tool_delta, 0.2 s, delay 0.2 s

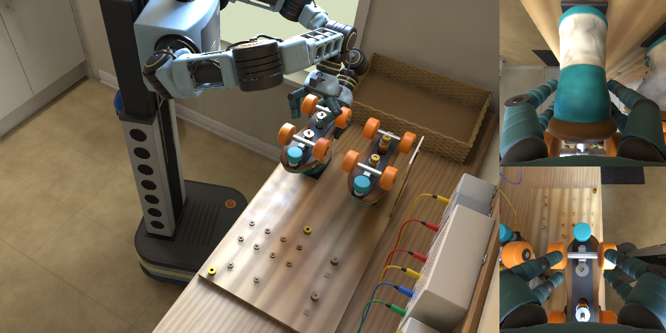R 172 825 886, -27 85 -45, -86 0 51, 52, tips 18 -32 117, 19 36 121, -19 39 124, -19 -36 121. L 244 962 1005, -42 57 -70, 86 0 -51, 66, tips 19 41 131, 19 -41 131, -19 -42 131, -19 42 131. Base. Camera 1118, 2 75 66, 100 -2 0

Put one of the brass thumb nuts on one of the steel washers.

R500500500500500500473t500511492i500484488m500482485r500516488 L500500500500500500485t500471494i501543487m501543487r502457488 B500500500
